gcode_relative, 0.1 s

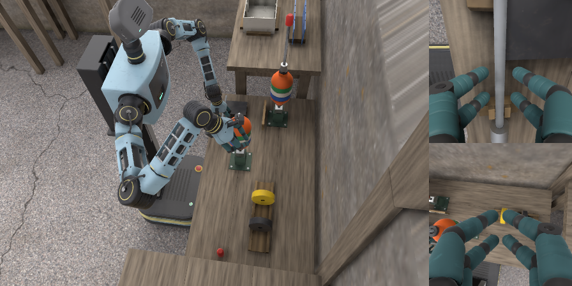R 465 -255 1169, 54 17 -83, 16 -98 -9, 4, tips 19 -10 131, 19 10 131, -19 10 131, -19 -10 131. L 294 246 630, 15 0 -99, 99 0 15, 28, tips 19 22 131, 19 -22 131, -19 -22 131, -19 22 131. Base. Camera 556 -884 2125, -16 53 -83, 98 16 -8

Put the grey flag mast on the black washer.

T2 G91 G1 X0.0 Y0.0 Z0.0 A0.0 B0.0 C0.0 S17.2
